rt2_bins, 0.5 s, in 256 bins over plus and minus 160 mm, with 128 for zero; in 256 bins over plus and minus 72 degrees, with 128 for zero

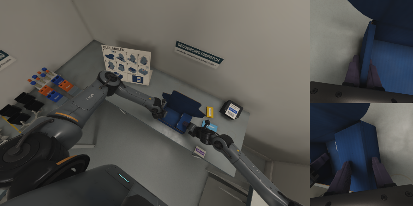R 460 -98 884, 27 46 -84, 1 -88 -48, 45. L 484 118 825, 44 1 -90, 1 -100 0, 13. Base. Camera 209 30 1665, 33 20 -92, 53 -85 0

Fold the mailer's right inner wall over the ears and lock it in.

0 132 132 118 95 120 127 133 128 128 128 128 128 128 228 128 128 128
